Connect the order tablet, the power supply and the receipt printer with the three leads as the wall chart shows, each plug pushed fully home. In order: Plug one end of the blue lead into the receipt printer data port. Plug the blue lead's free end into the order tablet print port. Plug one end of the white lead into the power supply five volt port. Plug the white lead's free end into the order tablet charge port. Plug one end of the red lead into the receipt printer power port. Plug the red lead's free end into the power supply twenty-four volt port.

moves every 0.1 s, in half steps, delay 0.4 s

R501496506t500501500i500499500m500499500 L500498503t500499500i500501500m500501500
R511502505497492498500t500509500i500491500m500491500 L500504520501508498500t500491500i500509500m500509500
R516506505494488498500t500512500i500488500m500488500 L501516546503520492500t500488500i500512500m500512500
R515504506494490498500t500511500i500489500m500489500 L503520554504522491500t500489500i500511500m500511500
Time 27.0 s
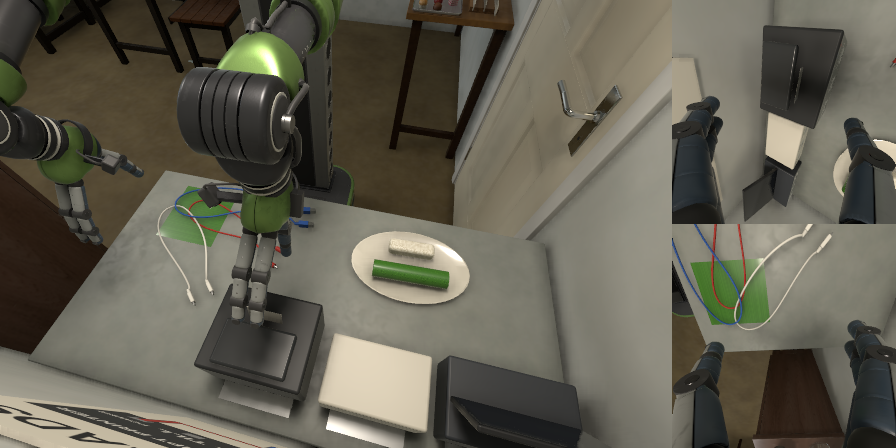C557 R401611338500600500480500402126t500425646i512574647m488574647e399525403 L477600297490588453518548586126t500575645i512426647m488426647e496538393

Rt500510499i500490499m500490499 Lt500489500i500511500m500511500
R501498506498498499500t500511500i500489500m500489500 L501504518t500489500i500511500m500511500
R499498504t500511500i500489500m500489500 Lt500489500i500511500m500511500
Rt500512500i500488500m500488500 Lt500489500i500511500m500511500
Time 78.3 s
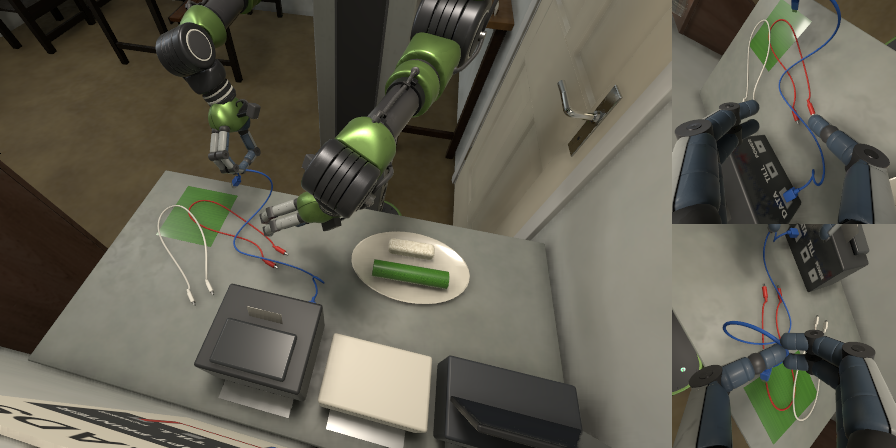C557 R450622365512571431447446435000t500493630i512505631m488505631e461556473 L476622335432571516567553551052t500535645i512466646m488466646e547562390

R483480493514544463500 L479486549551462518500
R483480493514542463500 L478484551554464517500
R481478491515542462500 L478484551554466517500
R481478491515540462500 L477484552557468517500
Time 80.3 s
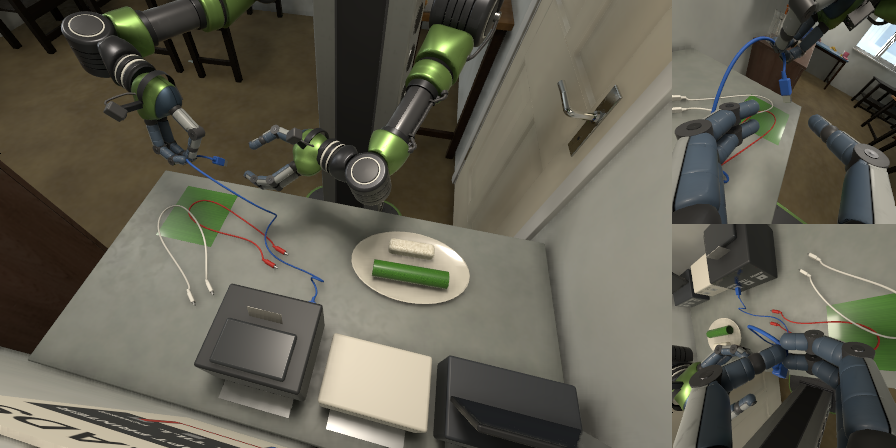C557 R433605357534581451416549523000t500493630i512505631m488505631e459561450 L460612364404526508499469595052t500535645i512466646m488466646e557562406

R520524425495474496500 L522526429512486501500
R527534401492464494500 L526536407516482502500
R530536384490456493500 L530540398520480503500
R530536384490456493500 L529538400520480503500
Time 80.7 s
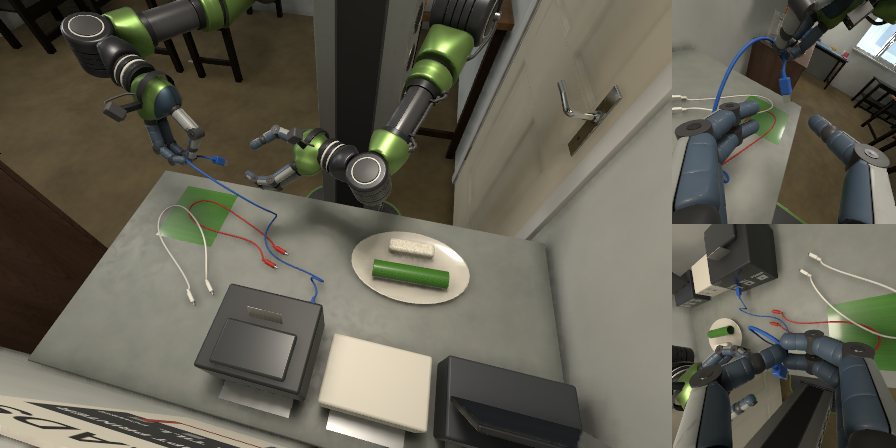C557 R433605356534580451416549523000t500493630i512505631m488505631e458562450 L461612364404526507499468595052t500535645i512466646m488466646e557562406

R529530400492462494500 L527532416516484502500
R525524419492470497500 L522524437512488501500
R520516443494478498500 L514514463
R515510459496486499500 L508504486503496500500
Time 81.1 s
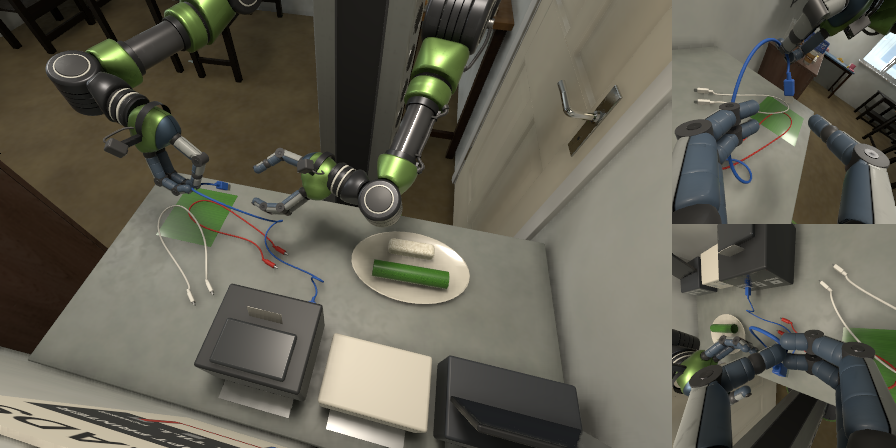C557 R437610341545577456415552505000t500493630i512505631m488505631e447562436 L465617350403524501491460591052t500535645i512466646m488466646e552562397

R509504477497492498500 L502500497
hold
hold
hold
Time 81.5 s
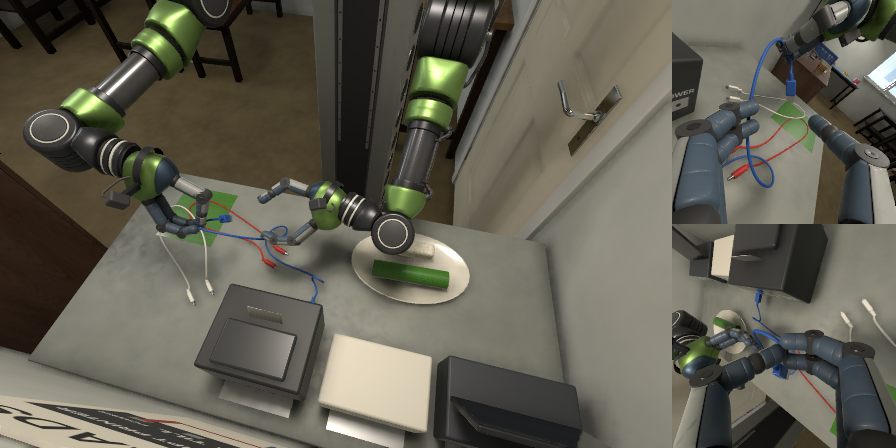C557 R442615325556574463418555485000t500493630i512505631m488505631e436557414 L468622337403523495484453587052t500535645i512466646m488466646e548562386

hold
hold
hold
L484492495t500492500i500508500m500508500
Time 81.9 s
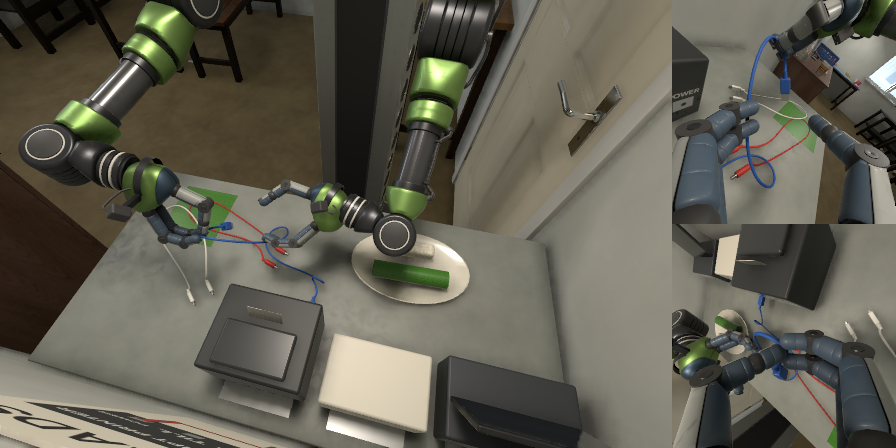C557 R443616323558573464419555482000t500493630i512505631m488505631e435556412 L468622336403524494483453586052t500535645i512466646m488466646e548562386

L462486487500498500500t500498500i500501500m500501500
L440482481t500495499i500504500m500504500
L431482479501496498500t500495500i500504500m500505500
L433490483t500495500m500505500
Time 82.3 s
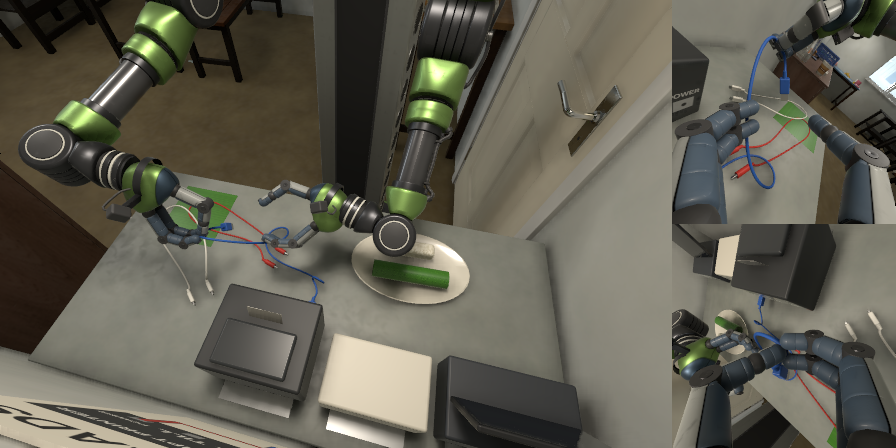C557 R443616323558573464419555482000t500493630i512505631m488505631e435557412 L468622336403524494483453586052t500535645i512466646m488466646e548562386

L444500492i500504500m500505500
L456504495t500500501i500501500m500501500
L468504499t500497500i500502500m500502500
L480502500t500498500i500503500m500502500
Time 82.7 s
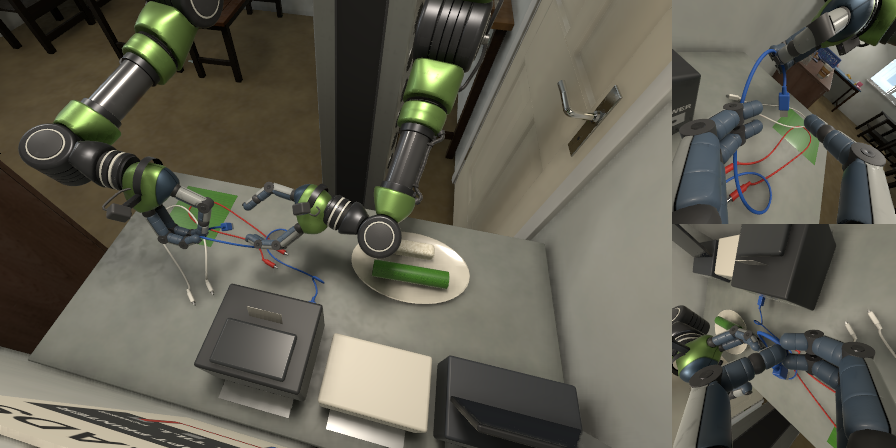C557 R443616323558573464419555482000t500493630i512505631m488505631e435557412 L460620333403524493482452586041t500529645i512470646m488471647e545561383

Lt500497499i500502500
L499500502t500494498i500504499m500505499
Lt500500501i500501500m500501500
Lt500502501
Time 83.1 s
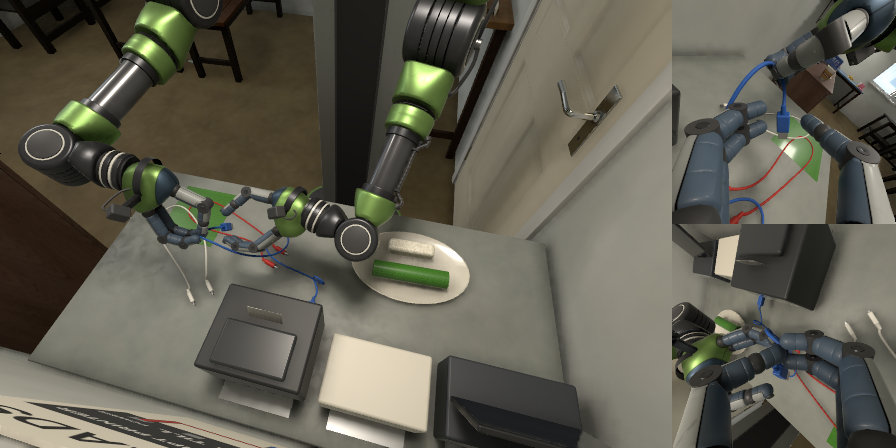C557 R443616323558573464419555482000t500493630i512505631m488505631e435557412 L451621332403524493481452586035t500526646i512474646m488475646e541560379

Lt500503501m500498501
hold
Lt500498500i500502500m500501500
L502498501500504500500t500496499m500503499
L500498500502506501500t500497500m500504500
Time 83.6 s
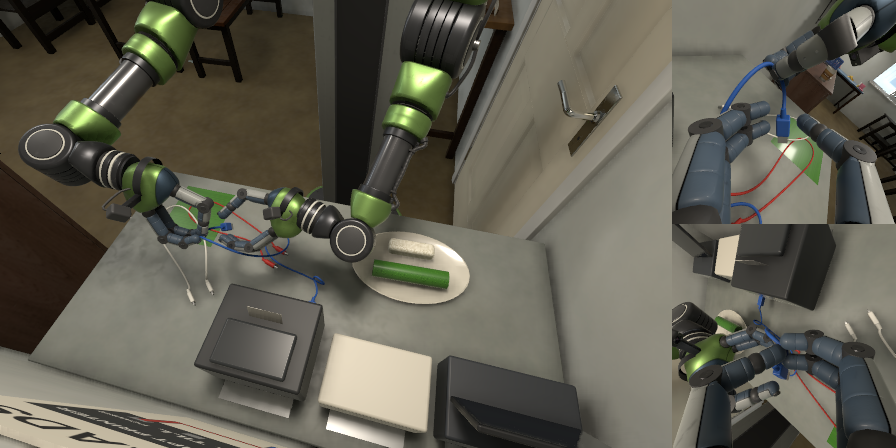C557 R443616323558573464419555482000t500493630i512505631m488505631e435557412 L450621332403524493481452586029t500524646i512477646m488478646e540560378

L500498500500506503500t500495500i500504500m500505500
Lm500504500
Lt500495500i500504500m500505500
Lt500495500i500504500m500505500
Lt500495500i500504500m500505500
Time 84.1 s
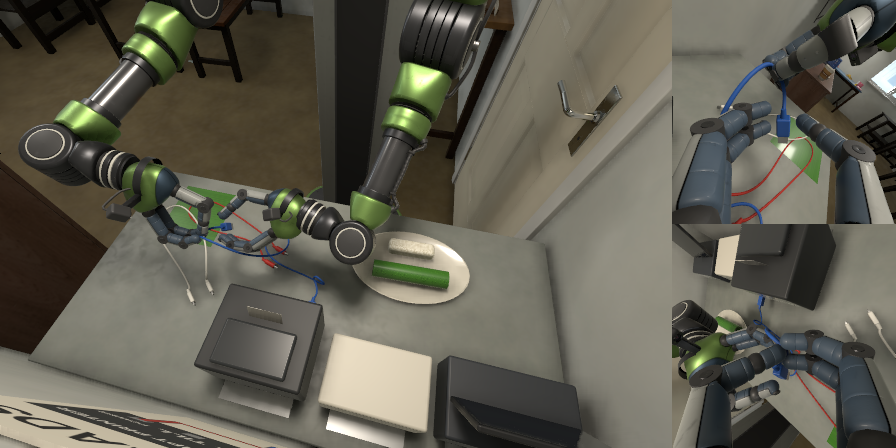C557 R443616323558573464419555482000t500493630i512505631m488505631e435557412 L450621332403524495483452586025t500521645i512479646m488480646e540559377

Lt500495500i500504500m500505500
Lt500499500i500504501m500505500
Lt500501500i500504501m500500499
Li500505500m500500499
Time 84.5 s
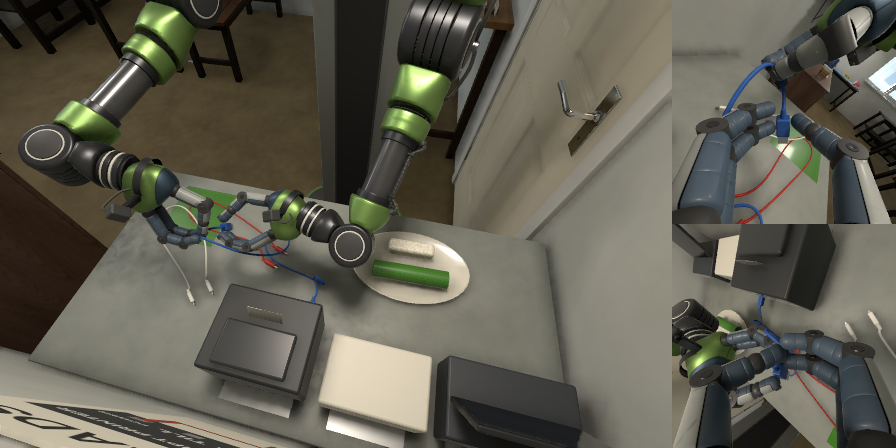C557 R443616323558573464419555482000t500493630i512505631m488505631e435557412 L450621332403523496485452586014t500515645i512483646m488485647e539559375

Li500506499
Lt500498499i500502499m500501500
Lt500494498i500503499m500503499
Lt500491497i500505498m500506498
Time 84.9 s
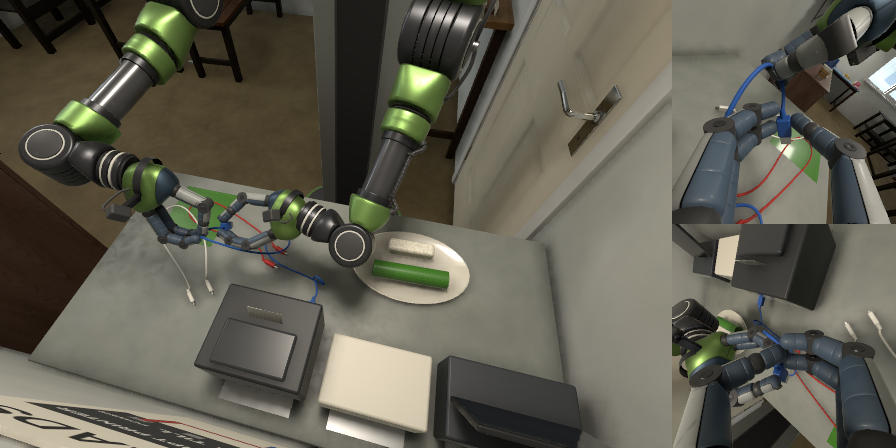C557 R443616323558573464419555482000t500493630i512505631m488505631e435557412 L450621332403523496485452586011t500515646i512487647m488487647e539559375

Lt500490496i500507497m500507497
Rt500504496i500497497m500496497
Rt500498498i500503498m500502498 Lm500507498
Rt500491499i500509499m500509499
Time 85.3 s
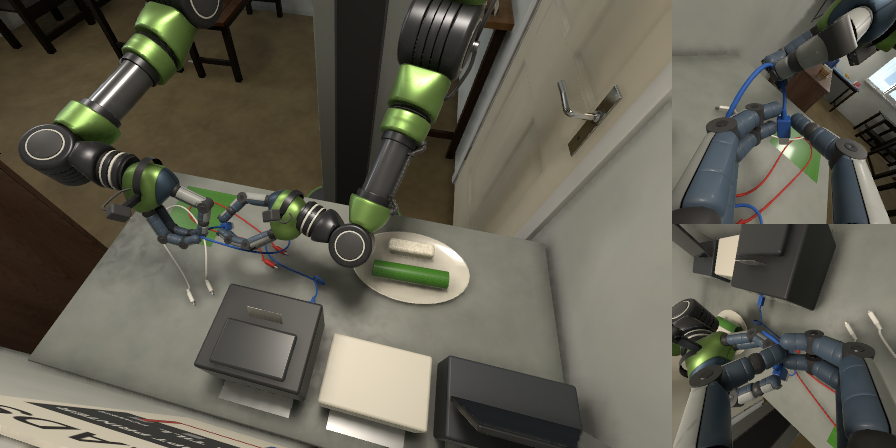C557 R443616323558573464419555482000t500493630i512505631m488505631e435557412 L450621332403523496485452586010t500515646i512489647m488486647e539559375

Rt500489501i500512500m500511500
Rt500490501i500510501m500511500
Rt500495501i500505501m500506501
Rm500502500
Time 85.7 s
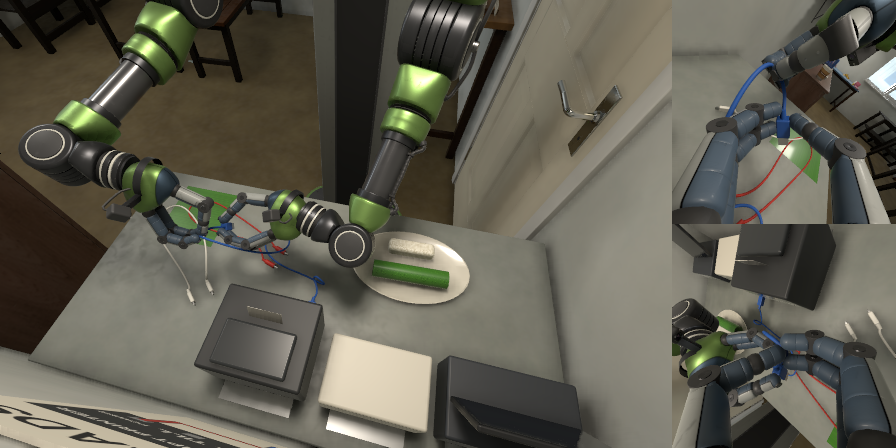C557 R443616323558573464419555482000t500491628i512508630m488508630e435557412 L450621332403523496485452586008t500513645i512489647m488487647e539559375

hold
hold
hold
R492490507 L513498502494500498500
